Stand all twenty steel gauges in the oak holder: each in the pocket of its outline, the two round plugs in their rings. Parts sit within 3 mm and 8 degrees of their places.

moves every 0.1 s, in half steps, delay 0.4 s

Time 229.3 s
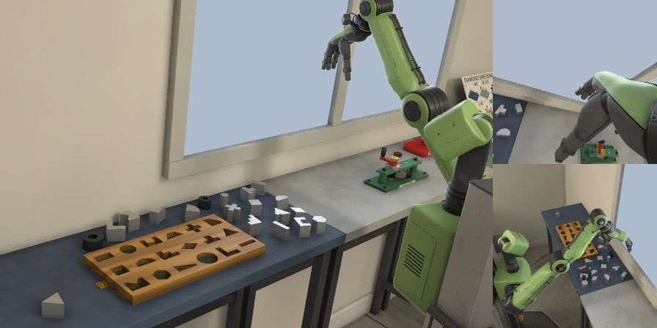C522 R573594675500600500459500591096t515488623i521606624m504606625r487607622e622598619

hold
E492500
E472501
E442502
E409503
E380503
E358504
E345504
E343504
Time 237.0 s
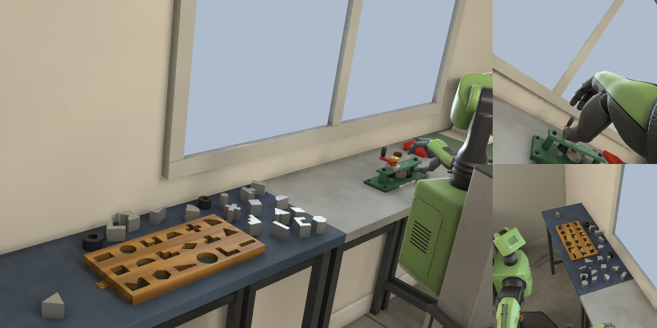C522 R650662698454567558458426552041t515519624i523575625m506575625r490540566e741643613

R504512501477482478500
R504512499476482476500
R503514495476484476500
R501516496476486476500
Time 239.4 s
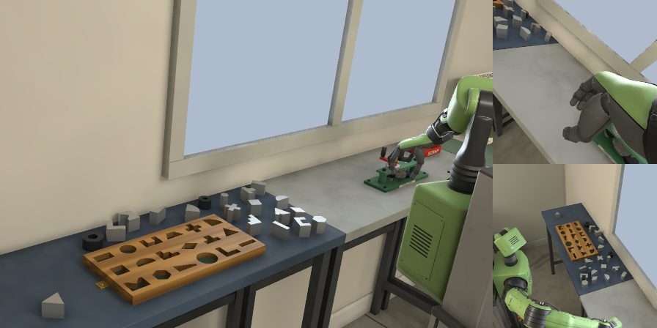C522 R636672696494600494408497539041t515519624i523575625m506575625r490540566e694591637

B500500579
B500500581
R498498500 B500500581
B500500580
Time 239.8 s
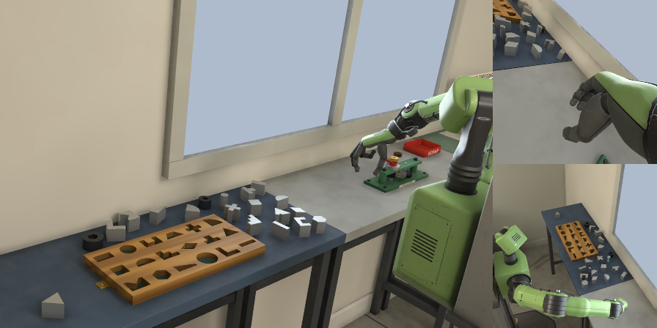C522 R604672693496600493402497520041t515519624i523575625m506575625r490540566e673591646

B500500577
B500500573
B500500567
B500500559
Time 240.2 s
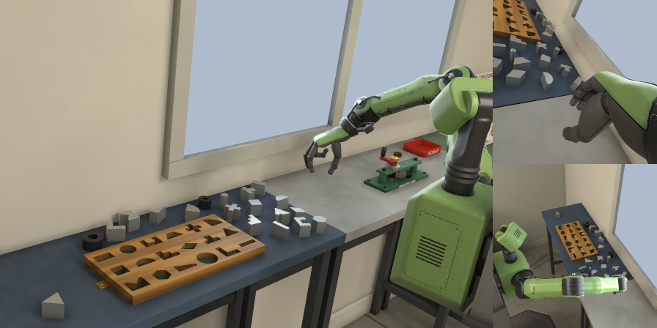C522 R568672681498600493400497496041t515519624i523575625m506575625r490540566e646590652

B500500551
B500500542
R502500501 B500500531
B500500520
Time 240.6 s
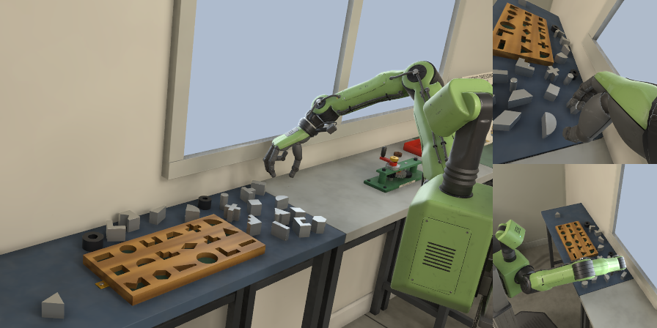C522 R541672664499600492403497476041t515519624i523575625m506575625r490540566e623590652

B500500509
R501500503
hold
hold
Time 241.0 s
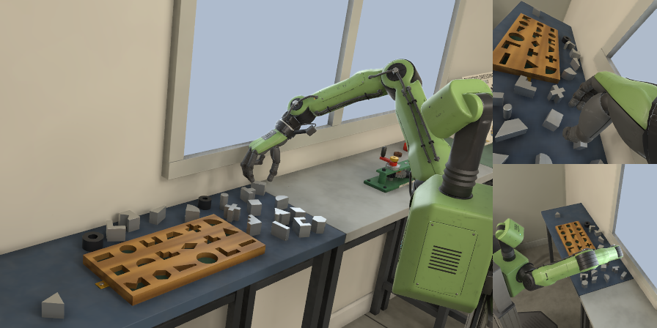C522 R529672655500600492406497467041t515519624i523575625m506575625r490540566e613590651

hold
R499510494502502501500
R499522490
R497532482506502499500
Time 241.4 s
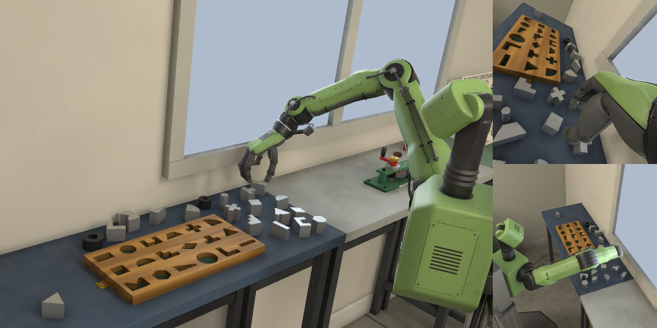C522 R528672654500600492406497466041t515519624i523575625m506575625r490540566e611591650

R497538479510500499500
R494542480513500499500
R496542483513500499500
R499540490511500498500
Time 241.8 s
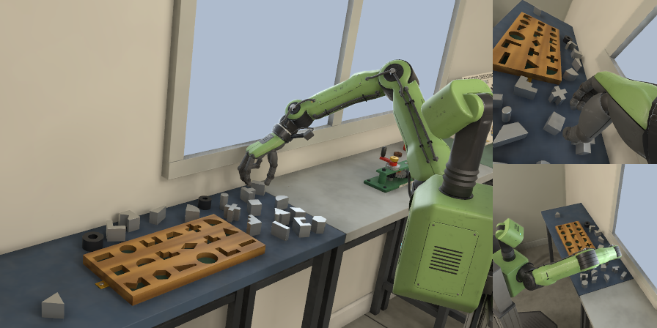C522 R528676652500600494405498468041t515519624i523575625m506575625r490540566e610591650

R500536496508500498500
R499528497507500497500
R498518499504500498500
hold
